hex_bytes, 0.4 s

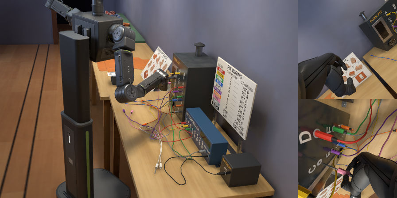R 157 765 1913, 24 5 97, -3 100 -5, 3, tips 14 28 90, 15 47 92, 6 38 53, -8 36 47, -19 35 43. L -216 641 2287, 33 94 7, -92 34 -21, 13, tips 14 -22 90, 14 -58 92, 5 -37 62, -8 -34 55, -18 -33 50. Base. Camera 994, 2 42 91, 100 -5 0

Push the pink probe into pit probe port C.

7F87F879D7EB7CE831FF3800800800800800800800800800800800800800800800800800800800800800D59800800800800800800800800800800800800800800800800800800
